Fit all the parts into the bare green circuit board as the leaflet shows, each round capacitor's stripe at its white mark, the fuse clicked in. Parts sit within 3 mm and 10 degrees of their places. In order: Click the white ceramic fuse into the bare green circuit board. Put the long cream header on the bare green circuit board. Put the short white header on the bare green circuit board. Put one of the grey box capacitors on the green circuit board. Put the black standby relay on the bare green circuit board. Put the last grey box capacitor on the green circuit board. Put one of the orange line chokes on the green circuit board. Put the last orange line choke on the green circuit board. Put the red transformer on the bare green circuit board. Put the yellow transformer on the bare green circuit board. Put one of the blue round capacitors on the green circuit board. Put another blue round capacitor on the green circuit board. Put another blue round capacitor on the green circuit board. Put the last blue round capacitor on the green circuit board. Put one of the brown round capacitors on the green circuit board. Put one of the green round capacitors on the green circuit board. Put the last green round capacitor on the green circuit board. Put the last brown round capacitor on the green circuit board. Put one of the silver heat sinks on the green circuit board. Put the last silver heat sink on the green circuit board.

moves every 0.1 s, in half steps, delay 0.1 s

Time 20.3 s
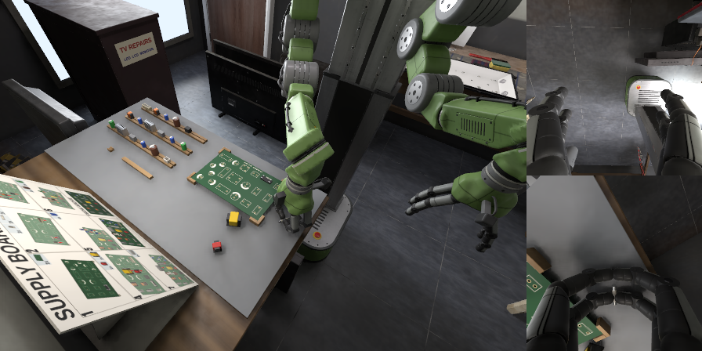C550 R526640330500600500540500408000t518493630i518505630m482508630r482492630e530582408 L610613315500600500418500557126t518574647i518426647m482426647r482574647e613576388

R497484508501506499500
R495468515500514500500m500494497r500506497
R492460524500524500500t500503498i500495497m500493496r500507496
R485468537500538500500m500492496r500508496
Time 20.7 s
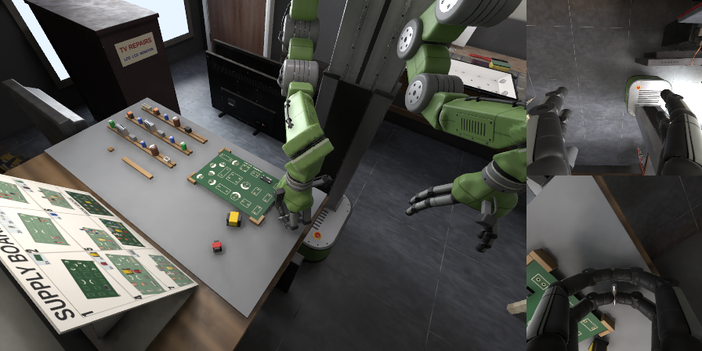C550 R525637332500600500536500407000t518493630i518505630m482508631r482492631e530582409 L610613315500600500418500557126t518574647i518426647m482426647r482574647e613576388

R482480549500550500500t500504497i500494496m500491495r500509495
R477492558501560499500t500502499i500496498m500493497r500507497
R474498564501566499500t500501500i500499499m500496498r500504498
R472500565501566499500t500499500
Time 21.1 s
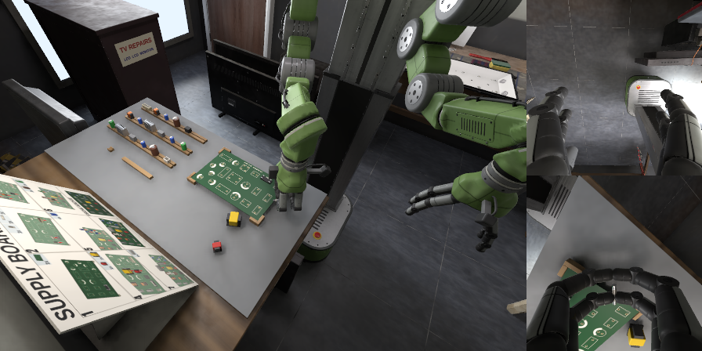C550 R522632341500600500502500400000t518493629i518505629m482508631r482492631e529584417 L610613315500600500418500557126t518574647i518426647m482426647r482574647e613576388

R474500561501564501500i500499499
R476500554501556501500t500500499
R479500543503546500500
R486502529501532499500t500502500
